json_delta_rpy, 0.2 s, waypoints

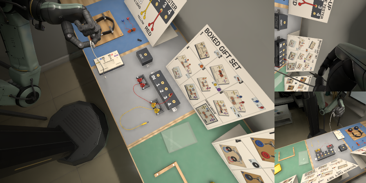R 486 -130 1128, -14 -91 -39, 99 -16 1, 0, tips 23 43 129, 25 64 131, 8 54 79, -14 50 71. Camera 367 -433 1532, 22 19 -96, 67 -75 0

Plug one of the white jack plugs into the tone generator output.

{"arm": {"position": {"x": -0.1, "y": 0.3, "z": -0.1}, "thumb": {"thumb_x": -0.1, "thumb_y": 2.8, "thumb_z": -1.0}, "index": {"index_x": 0.5, "index_y": -2.9, "index_z": -1.9}, "middle": {"middle_x": 0.0, "middle_y": 0.0, "middle_z": 0.1}, "ring": {"ring_x": 0.0, "ring_y": 0.0, "ring_z": -0.5}}}
